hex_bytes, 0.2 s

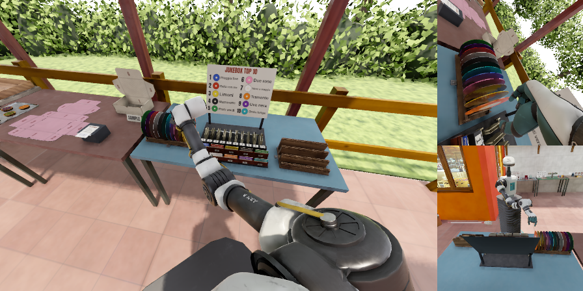R -140 453 650, 7 93 36, -57 -26 78, 30, tips 15 16 125, 15 78 126, 6 43 74, -10 40 66, -22 39 59. Base. Head -32 43. Camera 680, 1 70 71, 100 -2 0

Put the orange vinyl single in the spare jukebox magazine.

80987E8317B67DF648D47800843802800799802800800800800800800800800800800800800800800
